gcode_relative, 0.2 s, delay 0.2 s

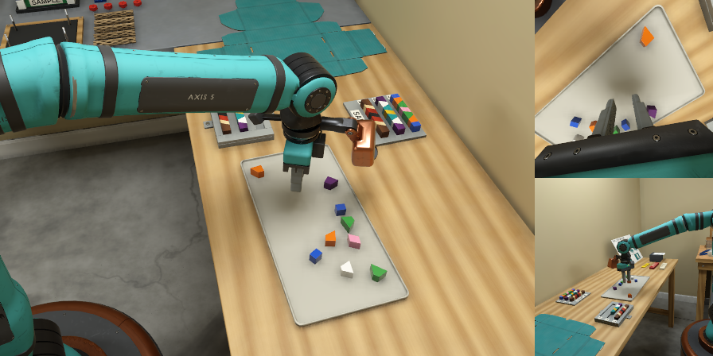R 646 -96 73, 0 1 -100, 72 69 1, 29. Camera 215 -580 758, 41 55 -73, 80 -60 0

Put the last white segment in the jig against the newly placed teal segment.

G91 G1 X-10.9 Y-51.4 Z-4.3 A-0.2 B-0.1 C-19.3 S29.0
